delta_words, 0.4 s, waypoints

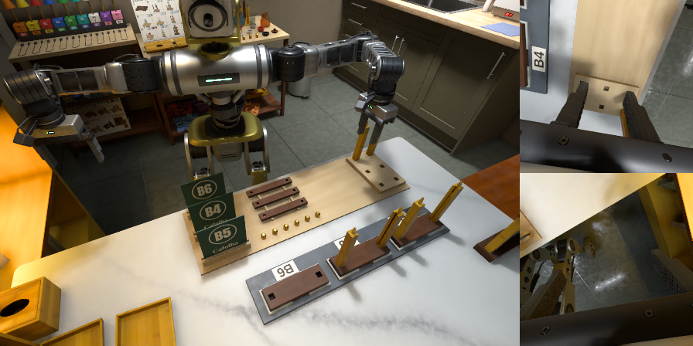R -495 479 533, 0 100 0, -99 0 -16, 110. L 328 518 678, 0 100 -1, -41 1 91, 46. Base. Camera 1512, -1 71 71, 100 1 0

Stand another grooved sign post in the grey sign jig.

R right 0 L right 44 down 15 away 126 tipaway 0 B500500500
